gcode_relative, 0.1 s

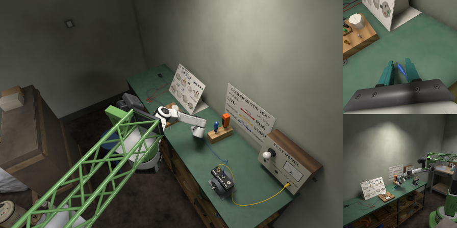R 960 81 48, 62 41 -67, 55 -83 0, 32. Base. Camera 25 -433 1336, 54 44 -72, 54 -84 -10

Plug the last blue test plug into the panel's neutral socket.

G91 G1 X-0.1 Y0.3 Z-2.0
